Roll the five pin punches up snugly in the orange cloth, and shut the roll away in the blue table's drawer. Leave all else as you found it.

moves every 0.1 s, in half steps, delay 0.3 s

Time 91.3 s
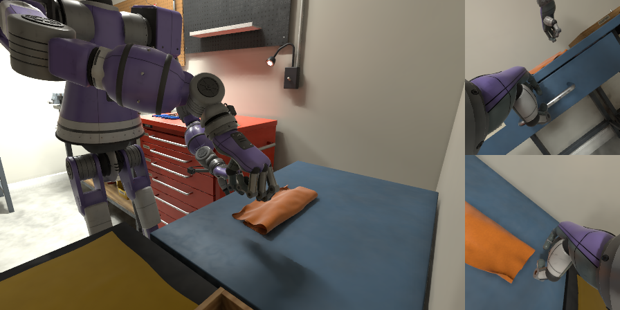C516 R510553364499600501580501440016t518526606i517568607m506544574r490540566e417484369 L505588431539577450452563561011t518472607i518434608m506457575r490460567e450528530

L510516488
hold
hold
L500500500
hold
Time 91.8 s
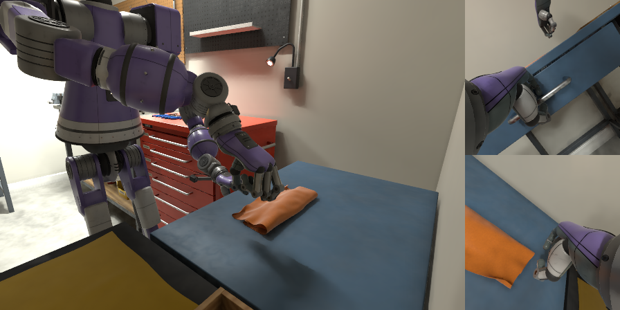C516 R512553364500600500580500440016t518526606i517568607m506544574r490540566e419484371 L508593428539578450452563561011t518472607i518434608m506457575r490460567e455529524

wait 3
R502500500
hold
R502500500500498500500 L502500500
hold
hold
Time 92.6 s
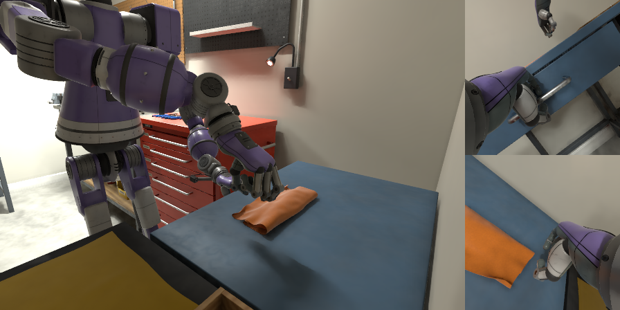C516 R512553364500600500580500440016t518526606i517568607m506544574r490540566e419484371 L508593428539578450452563561011t518472607i518434608m506457575r490460567e455529524

Lt500498500i500502500
Lt500495500i500505500
Li500505500
Li501506500
Lt500503500i501506500
Li501506500
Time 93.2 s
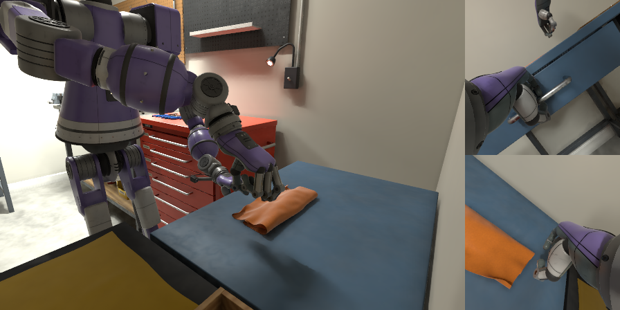C516 R512553364500600500581500441016t518526606i517568607m506544574r490540566e419484371 L508593428539578450452563561007t518469607i518437608m506457575r490460567e455529524

Li500506500
Lt500499499i500502498
Lt501494497i501504496m500500498r500500498
Lt501490496i502508494m500500497r500500497
Lm500500497r500500497
Lm500500497r500500497
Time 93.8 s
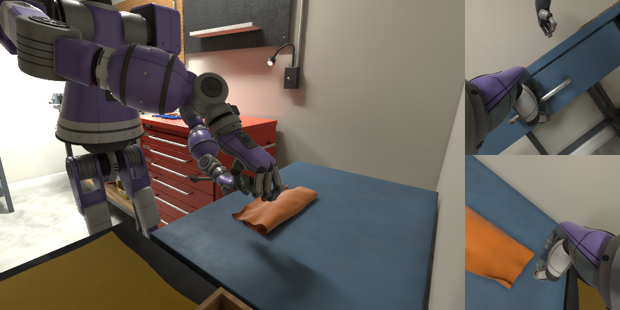C516 R512553364500600500581500441016t518526606i517568607m506544574r490540566e419484371 L508593428539578450452563561005t518471606i519445609m506457574r490460567e455529524

L498498500t500492497i501511495m500500497r500500497
Lm500500497r500500497
Li502511494m500500497r500500497
hold
Lm500500497r500499497
